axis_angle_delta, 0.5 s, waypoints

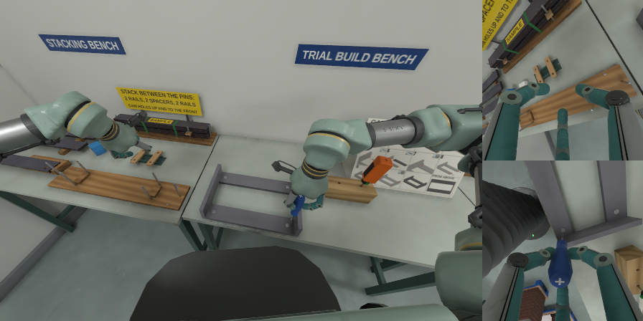R 346 -197 181, -1 -1 -100, 42 -91 0, 21, tips 0 -20 147, 15 8 145, -16 9 144. L 564 331 248, 54 8 -84, -22 -95 -23, 48, tips 0 31 146, 28 -16 147, -28 -16 146. Base. Camera 107 -5 621, 70 -5 -71, -7 -100 0

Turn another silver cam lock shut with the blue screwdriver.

right position: 0.3 -0.4 0.0; rotation: 0.08 0.02 1.00 31.8; gripper: 0.7; thumb: -0.1 2.1 -1.1; index: -0.6 -1.0 -0.4; middle: 1.5 -1.8 -1.2
left position: 0.0 0.0 0.0; rotation: -0.68 0.70 0.22 0.1; gripper: 4.7; thumb: 0.0 0.0 0.0; index: 0.0 0.0 0.0; middle: 0.0 0.0 0.0
base: 0.0 0.0 0.0
